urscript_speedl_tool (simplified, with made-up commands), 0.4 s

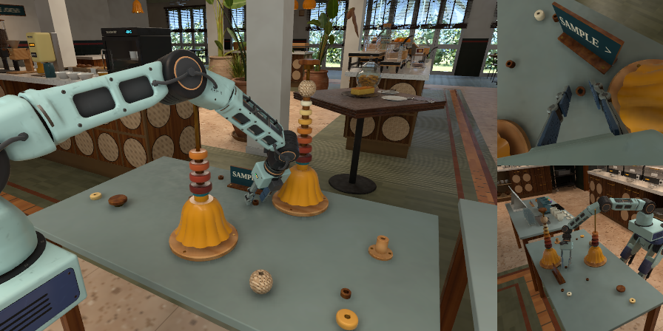R 24 498 938, -27 82 51, 89 0 46, 44. Base. Camera 524, 0 38 93, 100 0 0

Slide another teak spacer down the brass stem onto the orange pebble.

speedl(in_tool([-0.001, 0.000, 0.001, 0.00, 0.00, 0.00]), a=5)
rq_move(234)
set_base([0.000, 0.000, 0.000])
